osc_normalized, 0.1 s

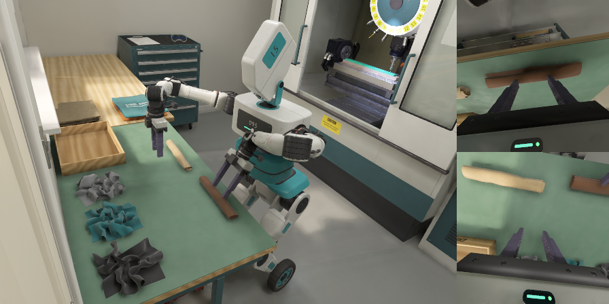R 487 -222 133, 0 1 -100, 19 98 1, 51. L 358 56 44, 53 -11 -84, 19 98 0, 79. Base. Camera 1052 808 837, -59 -62 -51, -75 65 8

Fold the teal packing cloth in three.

[0.000, 0.000, 0.000, 0.000, 0.000, 0.000, 0.21, 0.000, 0.000, 0.013, 0.000, 0.000, 0.000, -0.23, 0.000, 0.000, 0.000]
